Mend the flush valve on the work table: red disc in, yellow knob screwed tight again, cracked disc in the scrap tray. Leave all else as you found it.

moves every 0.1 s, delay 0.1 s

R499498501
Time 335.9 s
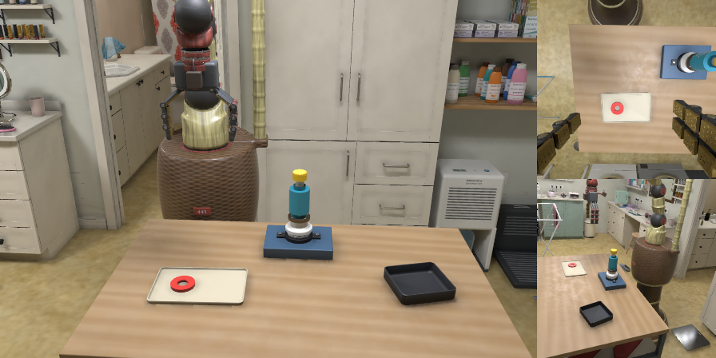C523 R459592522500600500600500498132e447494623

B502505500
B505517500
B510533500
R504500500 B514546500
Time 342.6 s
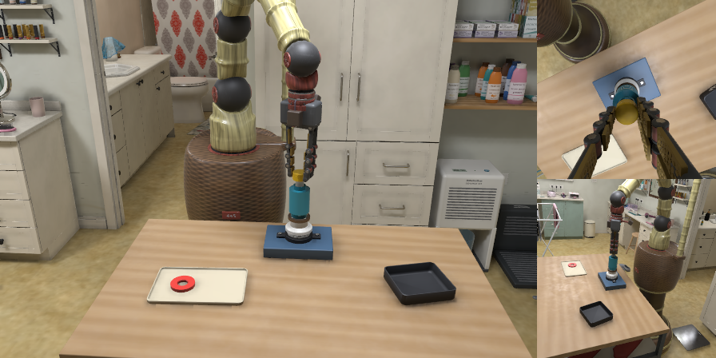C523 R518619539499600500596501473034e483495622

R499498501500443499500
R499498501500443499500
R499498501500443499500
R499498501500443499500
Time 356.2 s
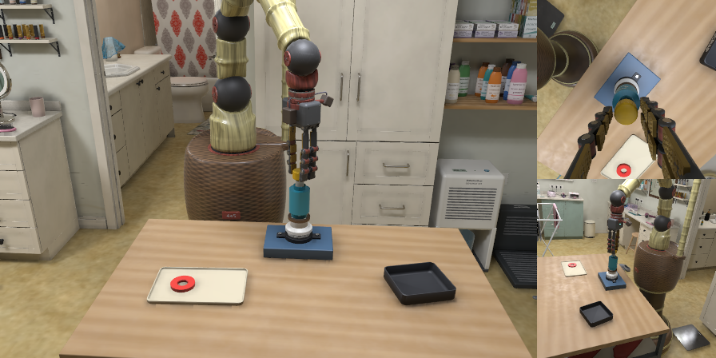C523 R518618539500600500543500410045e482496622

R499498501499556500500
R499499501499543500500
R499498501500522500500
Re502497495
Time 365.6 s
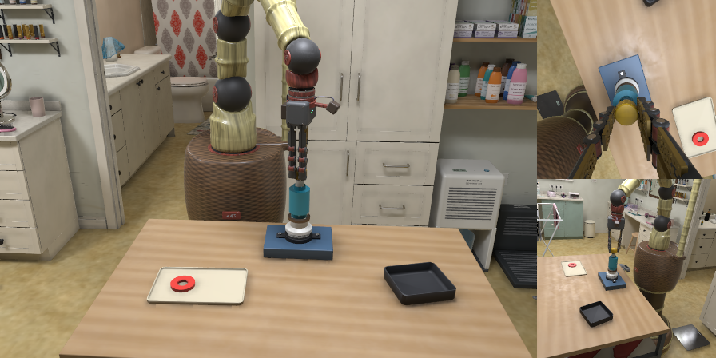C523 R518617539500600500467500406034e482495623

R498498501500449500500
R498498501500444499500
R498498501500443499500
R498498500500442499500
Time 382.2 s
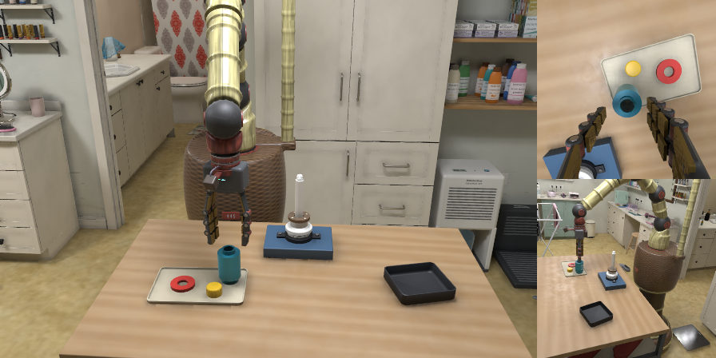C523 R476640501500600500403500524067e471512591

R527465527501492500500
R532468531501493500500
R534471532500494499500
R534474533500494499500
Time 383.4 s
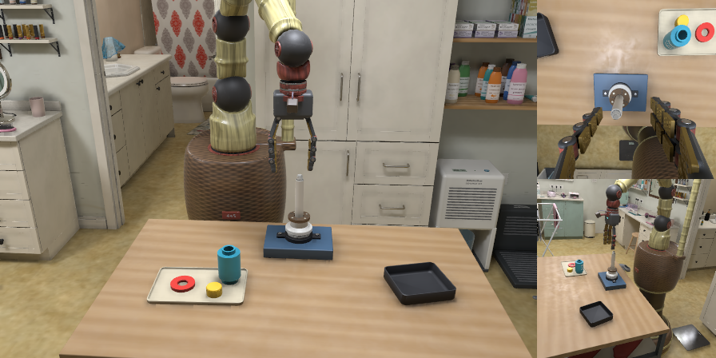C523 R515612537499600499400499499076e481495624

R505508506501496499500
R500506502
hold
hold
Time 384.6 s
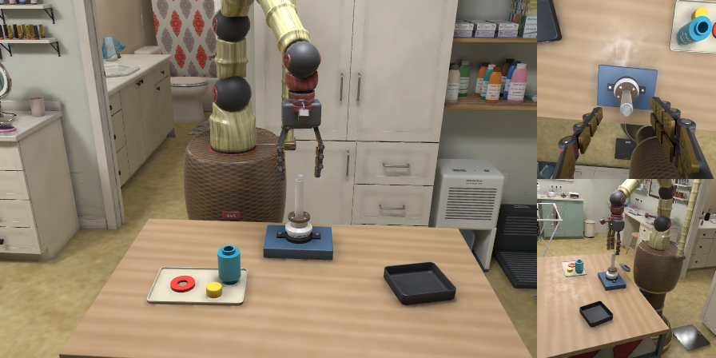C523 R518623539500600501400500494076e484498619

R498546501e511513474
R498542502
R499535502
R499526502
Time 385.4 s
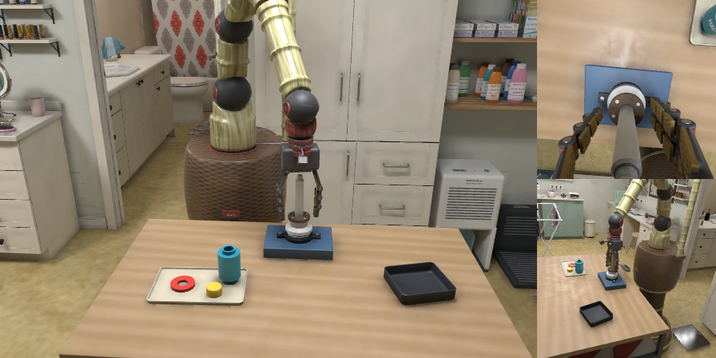C523 R518648539500600500400500494076e489505608

R499498501499500500475
hold
hold
hold
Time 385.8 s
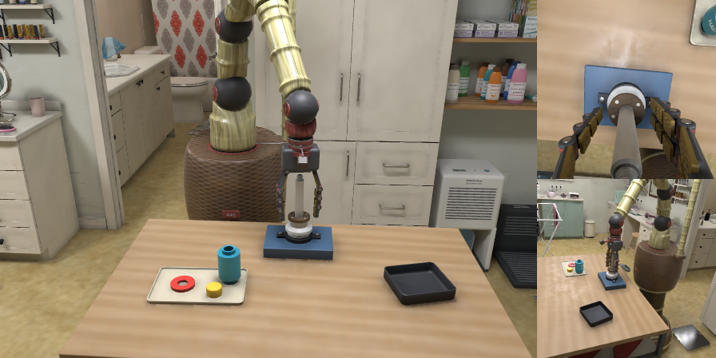C523 R518648539500600500400500494076e489505608

hold
hold
hold
hold
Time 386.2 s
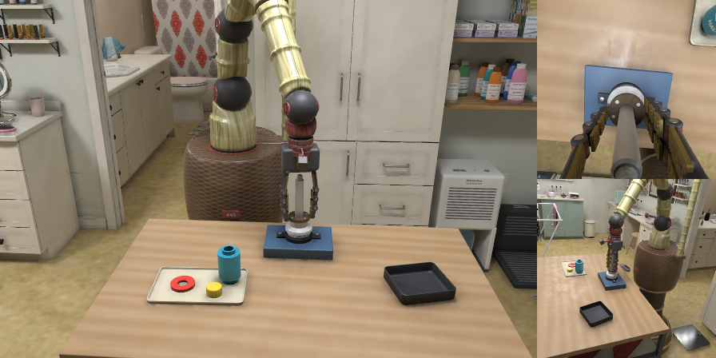C523 R518648539500600500400500494056e489505608

hold
R499498501500500500492
hold
hold
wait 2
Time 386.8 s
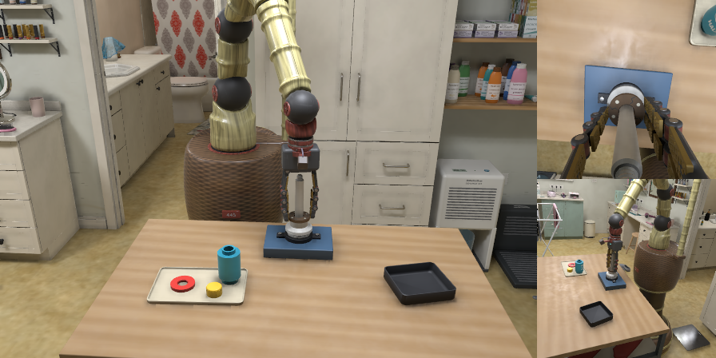C523 R518648539500600500400500494056e489505608

R499498501500500500504
hold
hold
R499487501
R499474501
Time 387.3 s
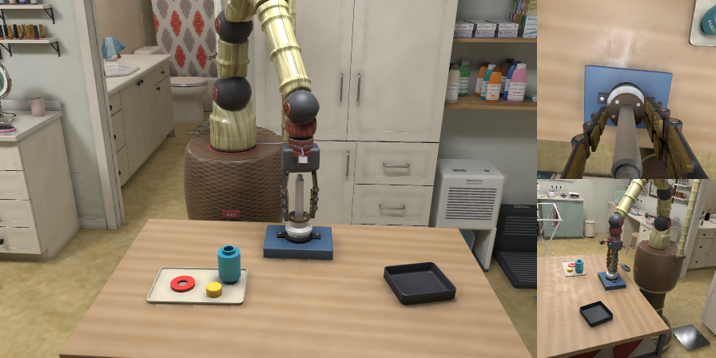C523 R518647539499600500400499494056e488504609

R499460501
R499454501
R499450500
R499451501
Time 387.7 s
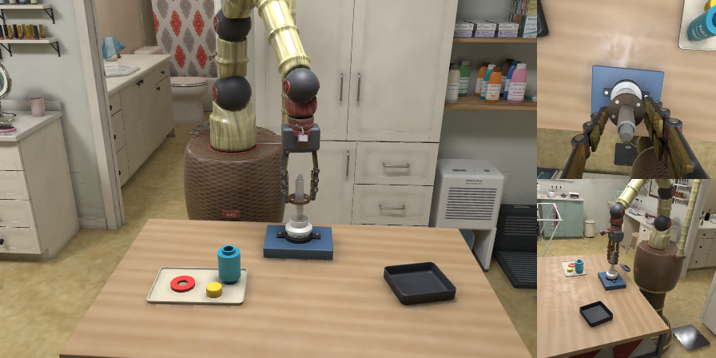C523 R518632539500600499400500495056e486500615

R499456501
R500463500
R504474497501503500500
R509485493500506499500
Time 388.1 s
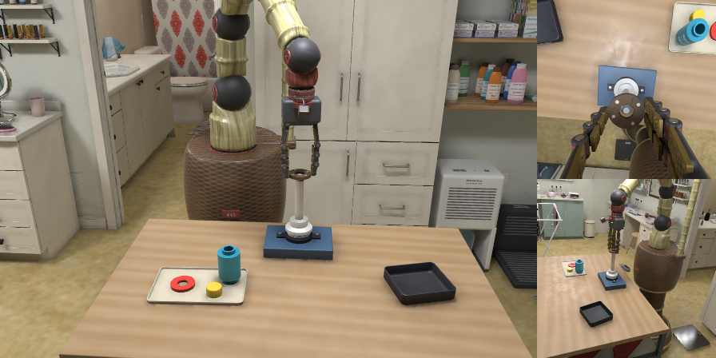C523 R518616539500600500400500495056e482495623

R520497485500508500500
R530505479500508500500
R539511473500508500500
R542515470500507499500
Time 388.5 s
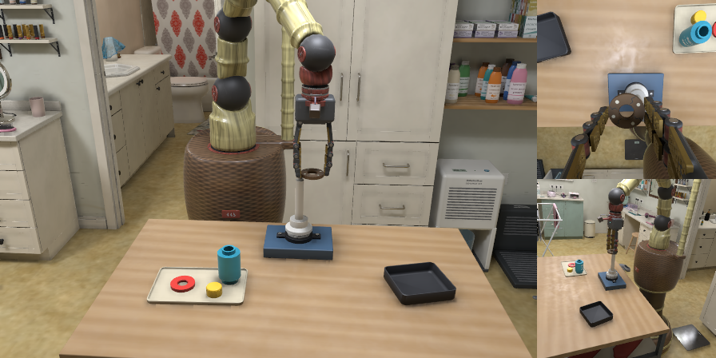C523 R530616531499600501400499507056e489499614

R543517469499506499500
R542519469499506499500
R542520470499505499500
R542520470499505499500
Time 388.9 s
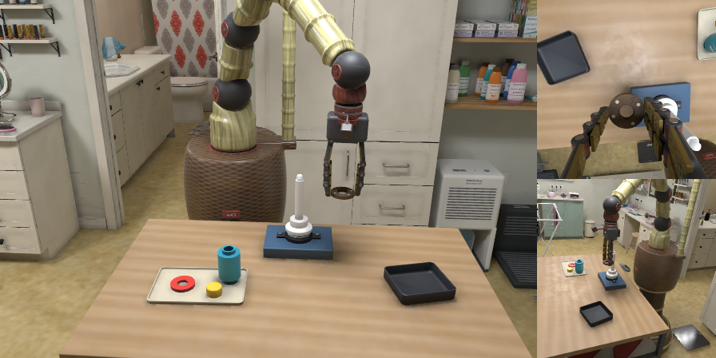C523 R545623519499600501401499514056e498507604

R542521470498506499500
R541522470498506499500
R541524471499506499500
R540525471499507499500
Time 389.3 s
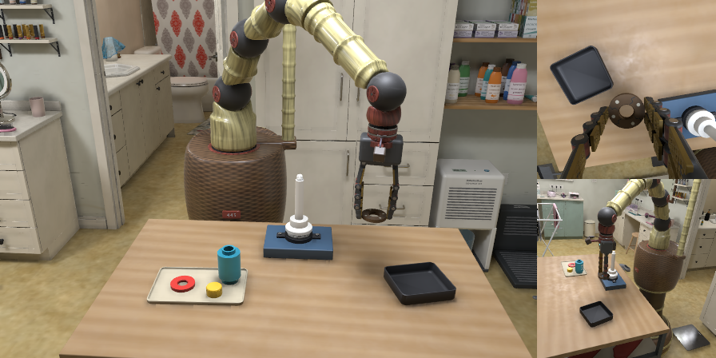C523 R565634505499600501403499523056e512525588

R539529472499508499500
R537531473499509499500
R532534477499511499500
R526535481499512499500
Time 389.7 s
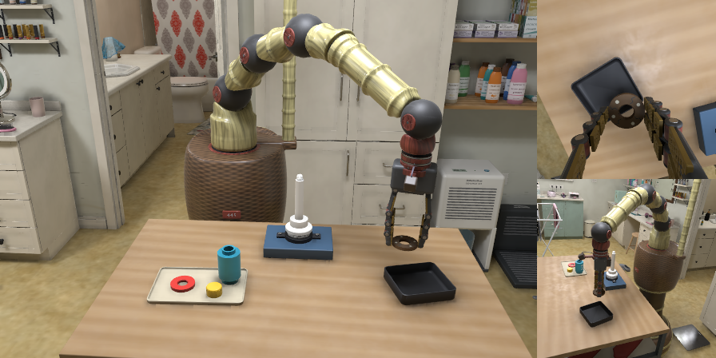C523 R580647494499600501406498535056e523546577

R516531489498510499500
R507522495498507499500
R500510500
hold
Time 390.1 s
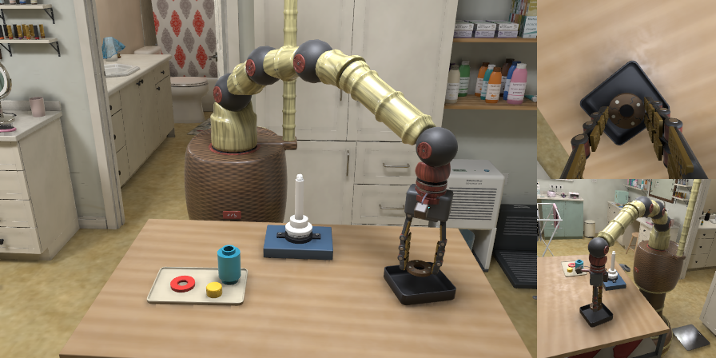C523 R585657491499600500411499545056e527556574

R498498501500500499500
hold
hold
R501507501
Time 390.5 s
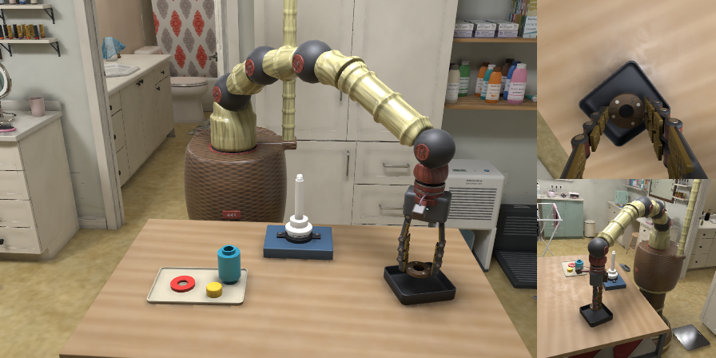C523 R585658491500600500411500545056e526556574

R502515501
R501522502
R499522501
R498517501
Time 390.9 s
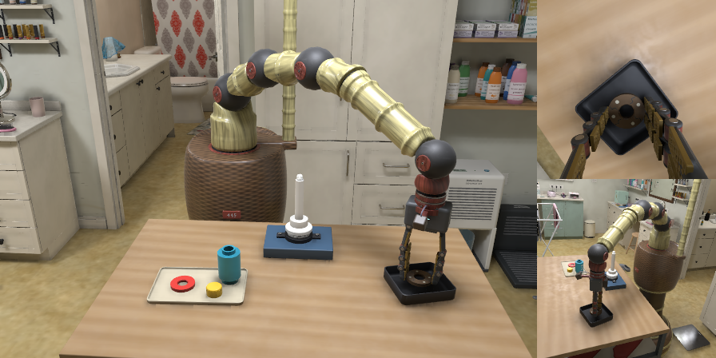C523 R586666491500600500411500545056e528561573

R498511501
R499504502
hold
hold
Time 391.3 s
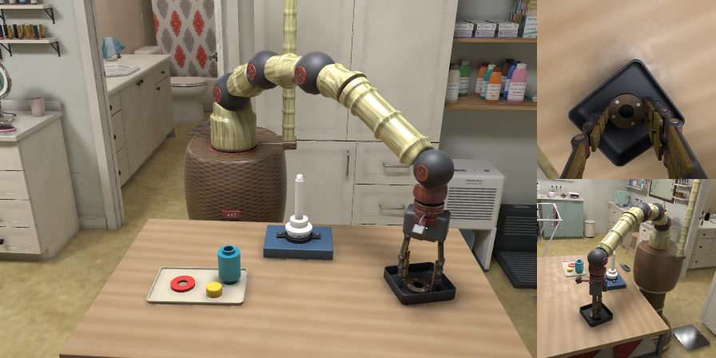C523 R586669491500600500411500545056e528563572

R499499502500500500510
R499499502500500500513
R499498502
hold
hold
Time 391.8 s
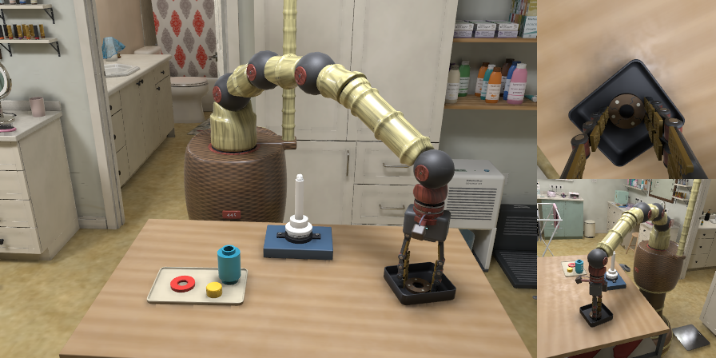C523 R586669491500600500411500545058e528563572

hold
hold
R498495502
R498487502
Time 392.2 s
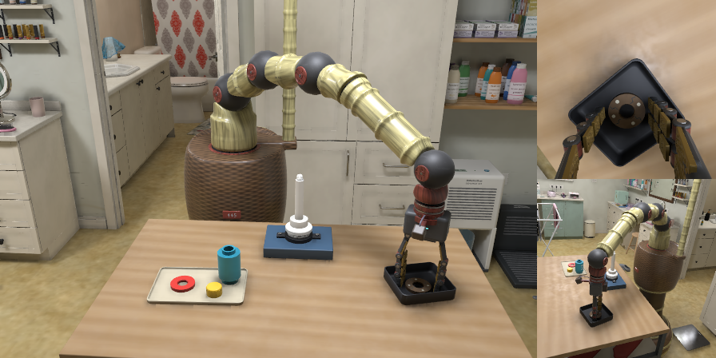C523 R586669491500600500411500545069e528563572

R498477501500500500507
R497472501500501500500
R493475502500502500500
R482479502500504500500
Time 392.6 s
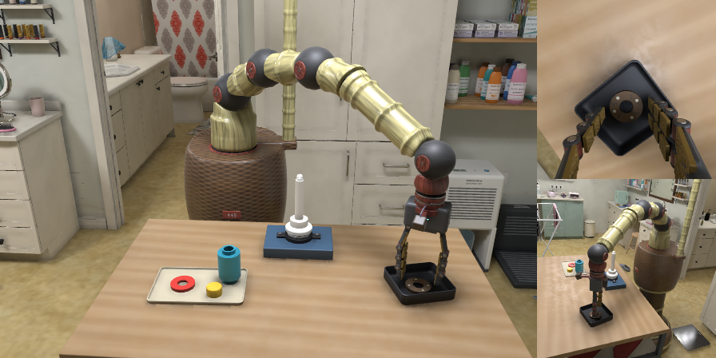C523 R585662491500600500411500545069e527559573

R468481503500505500500
R455481502500506500500
R446483503500505500500
R442486503500504500500
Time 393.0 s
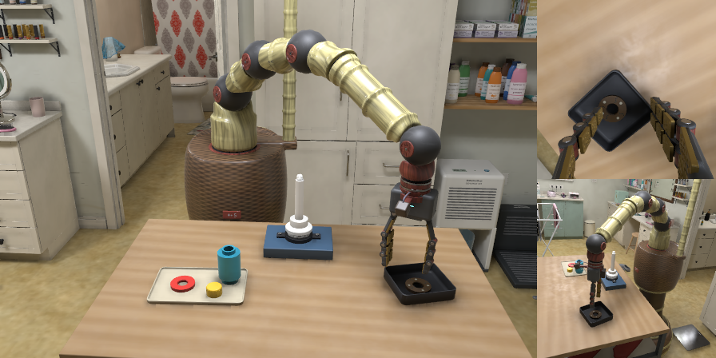C523 R575655491500600500414500551076e521548575

R442488503500504500500
R443489503500504501500
R443490503500503501500
R442491503500502501500
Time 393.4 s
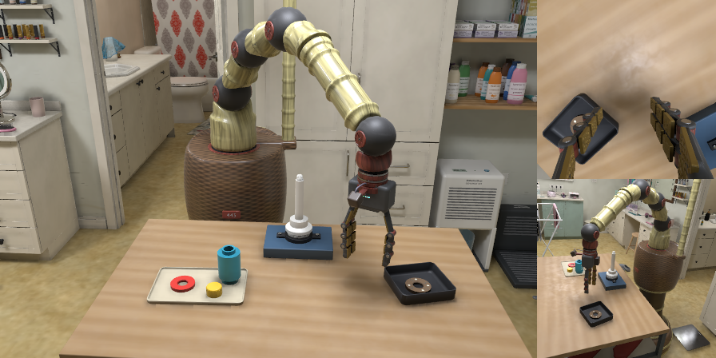C523 R549650492500600499417501556076e505533578

R441491503501502500500
R441492503501503500500
R442492503500503501500
R442493503500503501500
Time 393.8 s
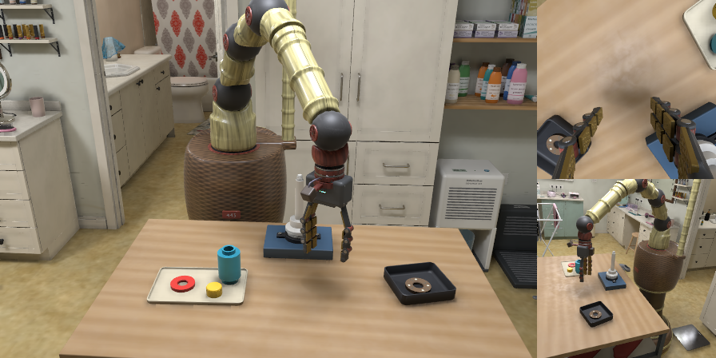C523 R526647492501600500419501559076e493526580

R442493503500503501500
R442494502500503501500
R442495503500503501500
R442496503500504500500
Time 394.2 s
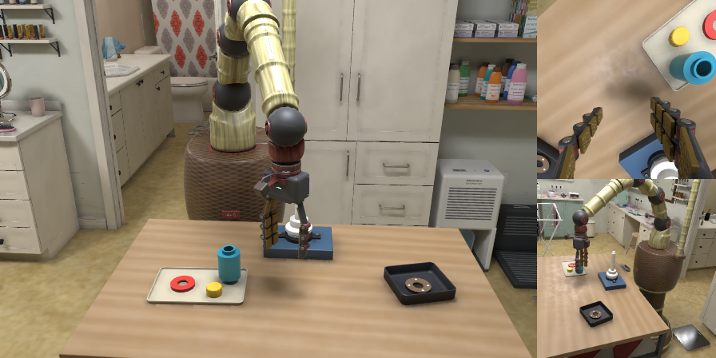C523 R503646493500600500422501562076e482521582

R441497503500504500500
R441498503500504501500
R442500503500504501500
R443503502500505501500
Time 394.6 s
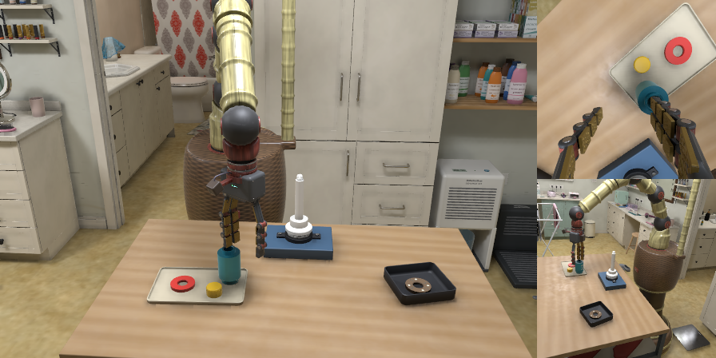C523 R479645494501600500425501566076e471519583

R443506502500506501500
R444511503500507501500
R448516503500507500500
R459522503500507500500
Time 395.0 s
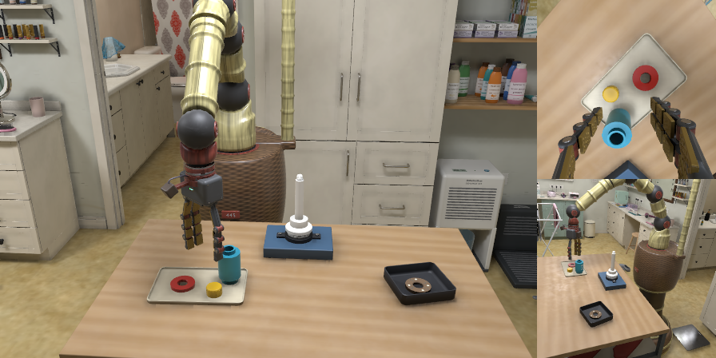C523 R457649494500600500431500573076e461521581

R472525502500507501500
R486524501500505501500
R495521501500503501500
R500511501
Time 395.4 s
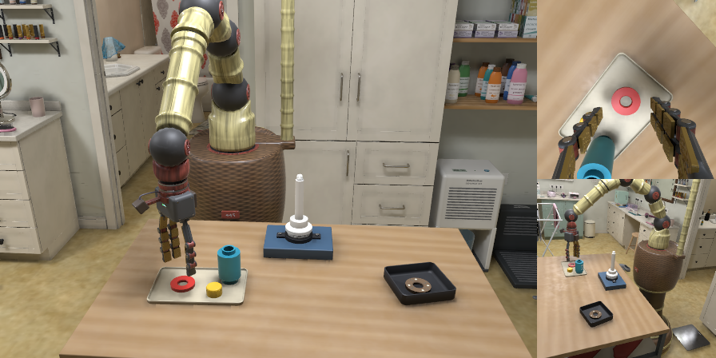C523 R446659494501600500437500578076e457527577

hold
hold
hold
R500499501
